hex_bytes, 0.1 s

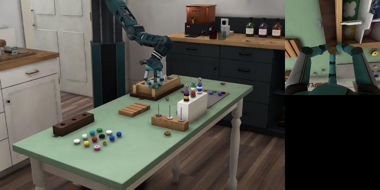R 56 562 1948, 0 100 0, 93 0 36, 23, tips 0 -20 152, 18 10 152, -16 9 152. Base. Camera 644, -1 30 95, 100 2 0

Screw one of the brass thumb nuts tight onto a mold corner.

7FB8008077F87FD58FD308008008008008008007EA80C803800800800
